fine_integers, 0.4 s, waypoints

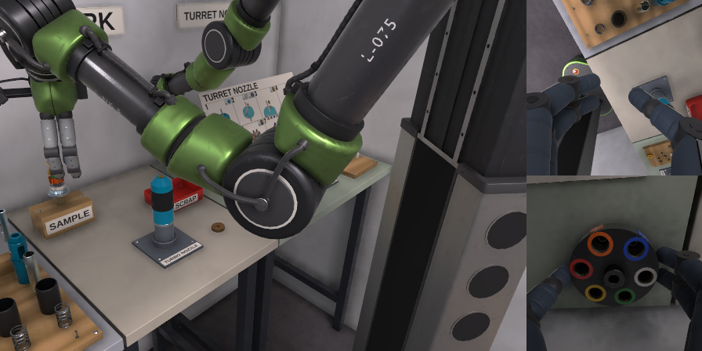R 349 -685 26, 0 0 -100, 73 68 0, 80, tips 0 -49 146, 12 48 147, -12 47 147. L 504 -81 304, 0 0 -100, 17 -99 0, 28, tips 0 23 145, 12 -22 146, -12 -22 147. Base. Camera 312 540 602, -16 -87 -46, -99 15 6
34939,-68533,2560,-12581,-28742,-7,7965,0,-4924,14598,1152,4752,14691,-1151,4749,14694,50380,-8135,30357,-31287,-2708,9,2753,0,2282,14525,1152,-2168,14638,-1151,-2194,14690,0,0,0

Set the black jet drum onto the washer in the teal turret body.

34935,-68537,2564,-12428,-28824,8,5999,0,-3142,14391,1151,3239,14594,-1152,3286,14597,50424,-8163,30307,-31243,-2817,59,2742,0,2263,14523,1152,-2086,14637,-1152,-2260,14681,28,-11,-1
